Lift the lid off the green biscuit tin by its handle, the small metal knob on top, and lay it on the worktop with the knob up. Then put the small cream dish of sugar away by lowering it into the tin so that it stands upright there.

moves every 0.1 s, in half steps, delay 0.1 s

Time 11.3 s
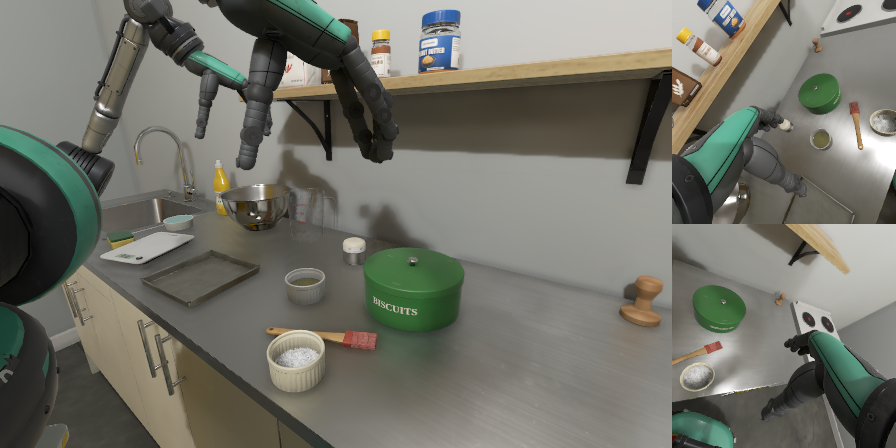C519 R493511326500600500595500531096t515488623i521606624m504606625r487607622l472604602e490471235 L452508406500600500405500469096t515512623i521394624m504394625r487393622l472396602e377524404

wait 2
L500500502
L501502504498500500500
L504504507496498499500
L505506512497498497500
Re500500500 L505510515497498497500e500512500
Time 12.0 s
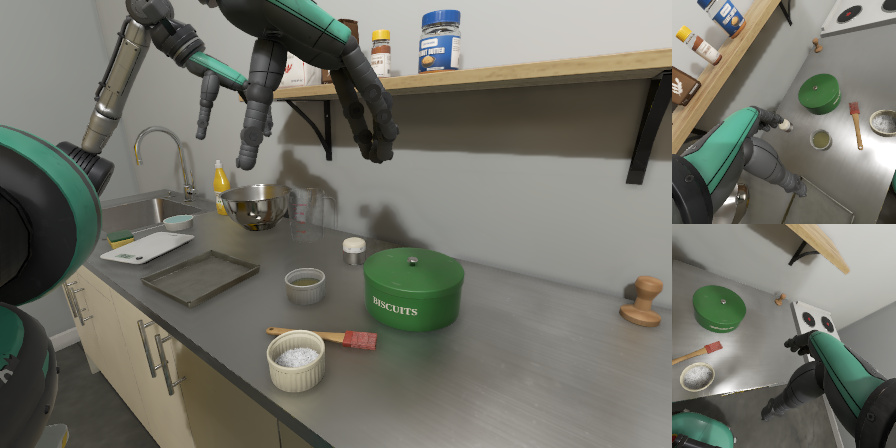C519 R493511326500600500595500530096t515488623i521606624m504606625r487607622l472604602e490471235 L452508407501600499405500468096t515512623i521394624m504394625r487393622l472396602e377525404

L504512517495498497500e500514498
L508514520493498496500e500514498
L511518523493496496500e500514498
Re500502500 L512520526491496496500e504518501
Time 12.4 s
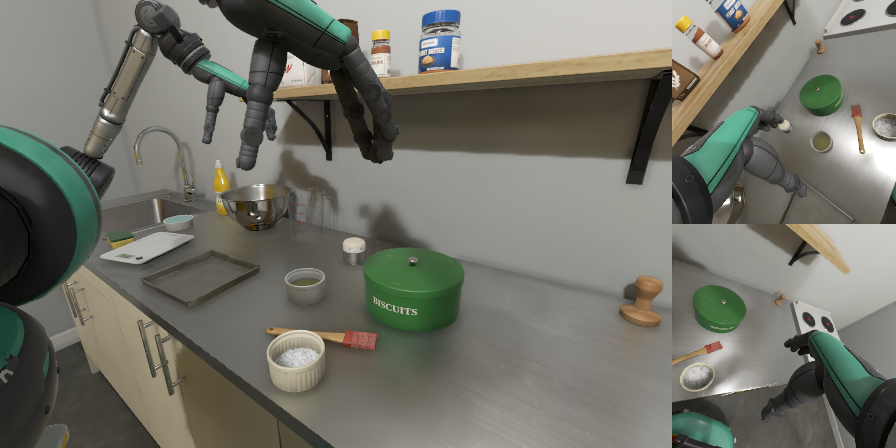C519 R493511326500600500595500530096t515488623i521606624m504606625r487607622l472604602e490471235 L453511410503600495406501467096t515512623i521394624m504394625r487393622l472396602e376527404

L514524526491498496500e506520499
L516526528491498496500e504522499
L518532527489498495500e506524499
L522536528489496495500e506528499
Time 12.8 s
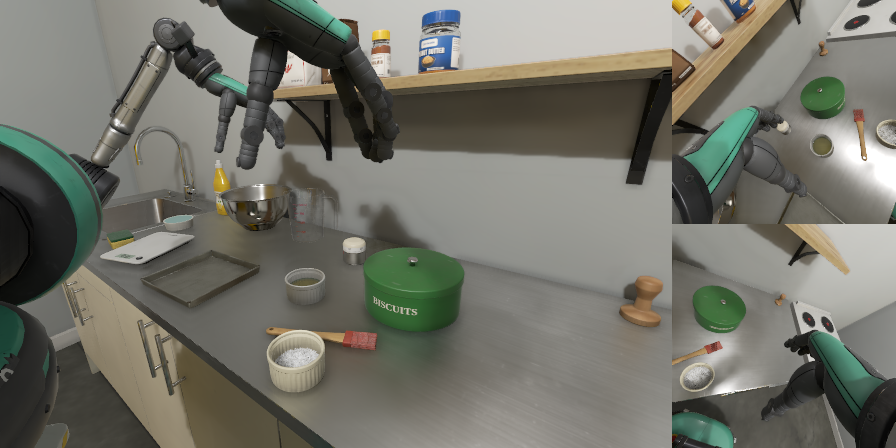C519 R494510326500600500595500531096t515488623i521606624m504606625r487607622l472604602e489471235 L457516415506599488406502465096t515512623i521394624m504394625r487393622l472396602e377531404

L528540529487498495500e510532500
L532542528487500495500e514528501
L537546525489500495500e518530502
L540548520489500495500e520534501
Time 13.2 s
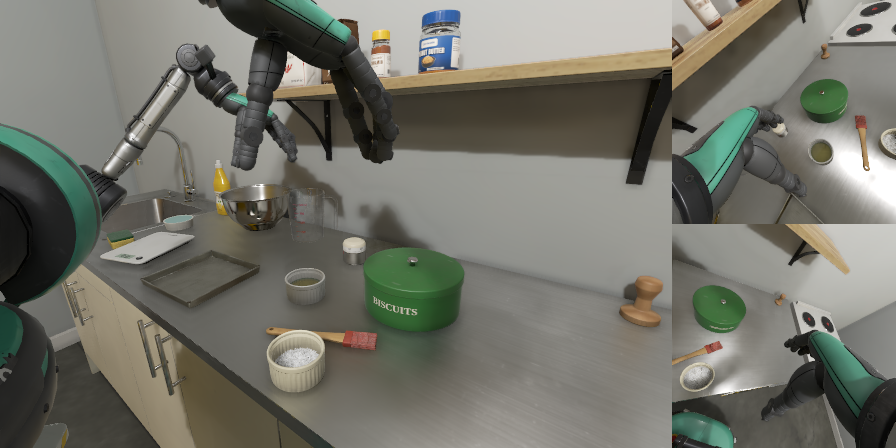C519 R494511326500600500595500530096t515488623i521606624m504606625r487607622l472604602e490471235 L463524421510597478407501465096t515512623i521394624m504394625r487393622l472396602e380536404

L546550515489502495500e524532502
L553552511489504495500e529532501
L558554506491504496500e533530502
L564552501491506496500e536526502
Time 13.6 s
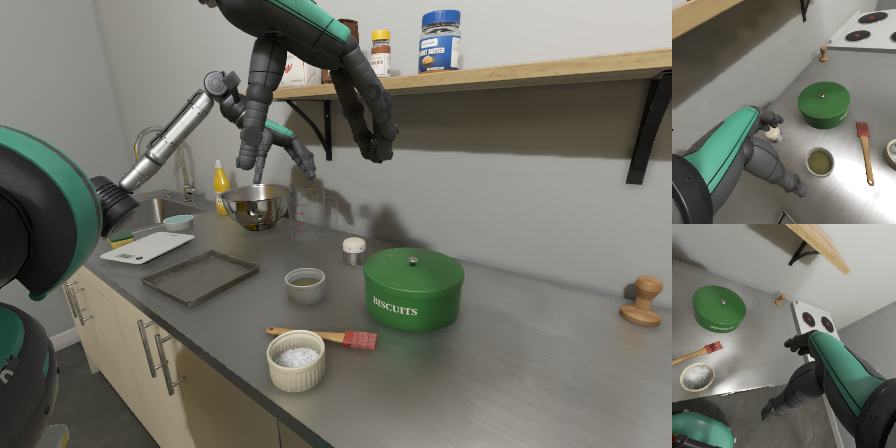C519 R493511326500600500595500530096t515488623i521606624m504606625r487607622l472604602e490471235 L473534423512595470406501466096t515512623i521394624m504394625r487393622l472396602e385542405

L567554495493506496500e540524503
L571552488495508497500e545522502
L574548481499510498500e547520501
L575544477500510500500e549514501
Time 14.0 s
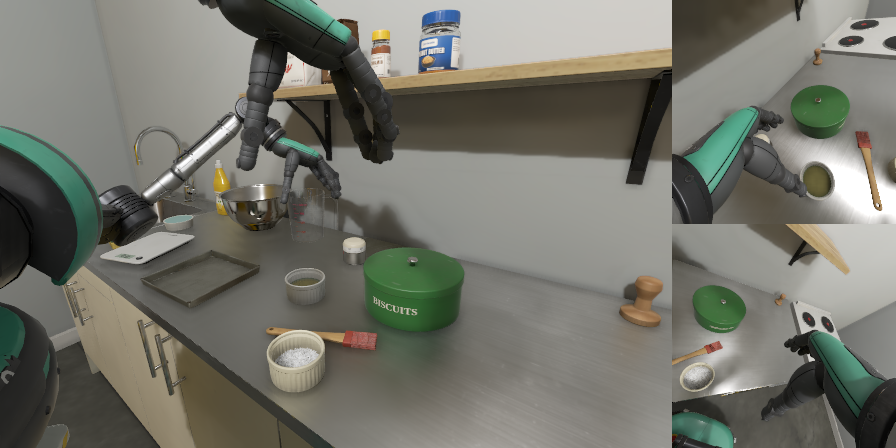C519 R494511326500600500595500530096t515488623i521606624m504606625r487607622l472604602e490471235 L487545422512592464404502471096t515512623i521394624m504394625r487393622l472396602e393547405

L576542473500510500500e551510502
L575538469502512499500e551506502
L574534466506512499500e549500501
L572530466508512500500e547494501
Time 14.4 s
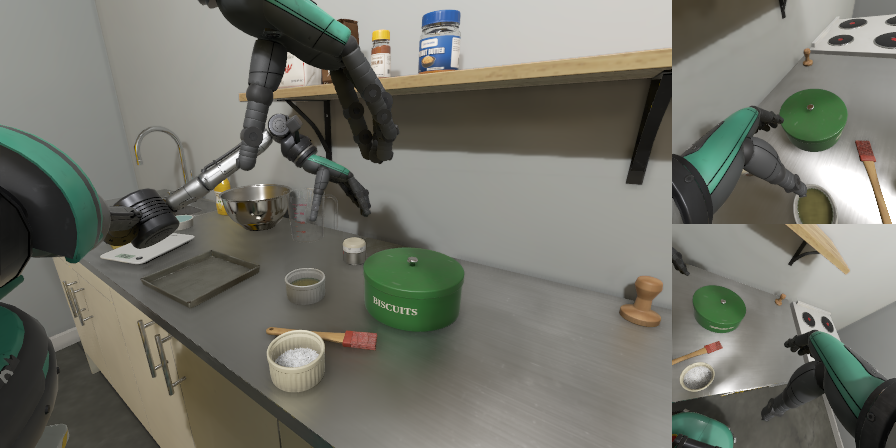C519 R494511326500600500595500530096t515488623i521606624m504606625r487607622l472604602e489471235 L503553416509593463402502480096t515512623i521394624m504394625r487393622l472396602e404549406

L568526465510512500500e547490501
L563522468512510501500e545486500
L559520469512510501500e541484500
L554516472514510501500e539480499
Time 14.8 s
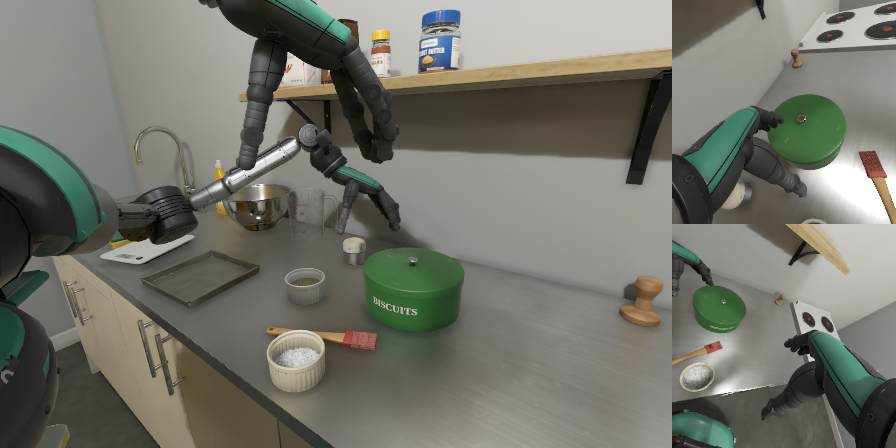C519 R494511326500600500595500530096t515488623i521606624m504606625r487607622l472604602e490471235 L517559409505595470401502489096t515512623i521394624m504394625r487393622l472396602e414547406

L547514476514510501500e537480499
L544508480516508500500e533478500
L539508485516508500500e531478499
L534506487516508502500e527476498
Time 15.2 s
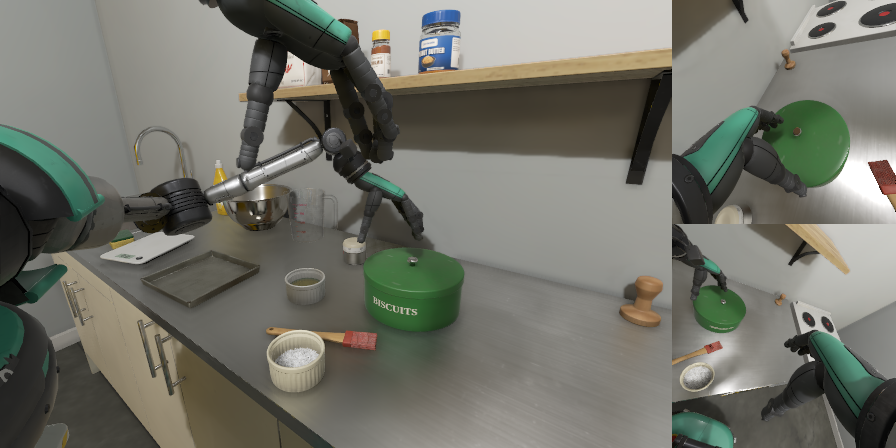C519 R494511326500600500595500530096t515488623i521606624m504606625r487607622l472604602e490471235 L527562404502598479400501496096t515512623i521394624m504394625r487393622l472396602e422542406

L529504490514506501500e523476499
L526502494515504499500e521478499
L521500497514504501500e517482498
L517498498512504501500e517482498
